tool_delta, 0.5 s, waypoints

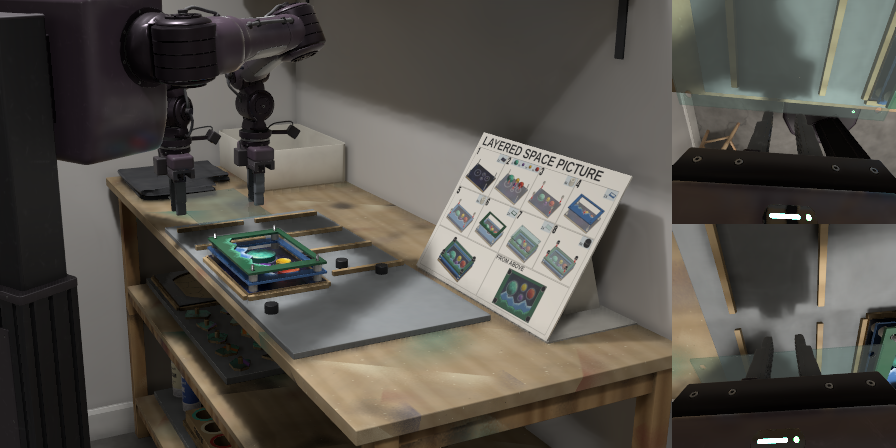R -178 515 1951, -1 100 0, 43 0 -90, 26. L -336 516 1876, 1 100 0, 43 0 -90, 26. Base. Camera 609, 0 28 96, 100 0 0

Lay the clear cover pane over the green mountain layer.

R496566497500498500500 L509567495500500499501 B500500500
